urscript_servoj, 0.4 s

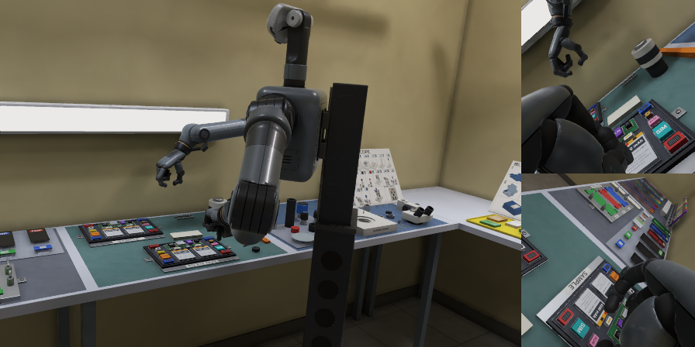R joints 26 76 -42 121 77 -45 -9, 515 -210 172, 0 0 -100, 59 81 0, 16, tips 17 24 107, 26 69 109, 6 44 74, -13 40 67. L joints -11 64 -70 132 -59 -26 79, 246 25 99, 26 -28 -92, -62 68 -39, 0, tips 35 -46 86, 23 -37 119, 6 -44 75, -13 -40 67. Torso joints 699. Base. Camera -150 1271 588, 21 -96 -21, -97 -23 8
servoj([0.4523, 1.3182, -0.7288, 2.1056, 1.3439, -0.7909, -0.1595]) # right
rq_move(212) # right
set_thumb([0.017, 0.024, 0.107]) # right
set_index([0.026, 0.069, 0.109]) # right
set_middle([0.006, 0.044, 0.074]) # right
set_ring([-0.013, 0.040, 0.067]) # right
servoj([-0.1971, 1.1183, -1.2274, 2.3051, -1.0314, -0.4519, 1.3757]) # left
rq_move(255) # left
set_thumb([0.035, -0.046, 0.086]) # left
set_index([0.023, -0.037, 0.119]) # left
set_middle([0.006, -0.044, 0.075]) # left
set_ring([-0.013, -0.040, 0.067]) # left
set_torso([0.699])
set_base([0.000, 0.000, 0.0000])

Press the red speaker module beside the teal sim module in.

servoj([0.4520, 1.3176, -0.7295, 2.1059, 1.3421, -0.7905, -0.1585]) # right
rq_move(211) # right
set_thumb([0.017, 0.023, 0.107]) # right
set_index([0.027, 0.069, 0.109]) # right
set_middle([0.006, 0.043, 0.074]) # right
servoj([-0.1330, 0.8633, -1.3454, 2.1208, -1.0216, -0.5299, 1.2919]) # left
set_thumb([0.030, -0.040, 0.081]) # left
set_index([0.024, -0.052, 0.125]) # left
set_ring([-0.013, -0.041, 0.067]) # left
set_base([0.000, 0.000, 0.0002])
